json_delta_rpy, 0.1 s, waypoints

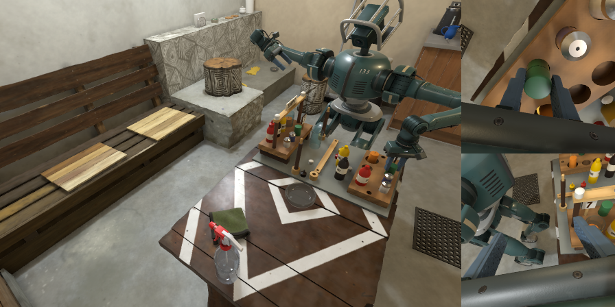R 325 -257 340, -25 79 -57, 95 30 0, 92. L 406 383 81, -1 0 -100, 62 -78 0, 33. Base. Camera 1406 485 784, -52 -58 -63, -73 68 -3

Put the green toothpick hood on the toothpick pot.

{"right": {"position": {"x": 0.4, "y": 0.9, "z": -0.7}, "rotation": {"roll": 0.1, "pitch": 0.2, "yaw": -0.2}}, "left": {"position": {"x": 0.0, "y": 0.0, "z": -3.2}, "rotation": {"roll": -0.2, "pitch": -0.6, "yaw": 0.7}, "grip": 0.24}, "base": {"forward": 0.0, "left": 0.2, "turn_left": 0.0}}
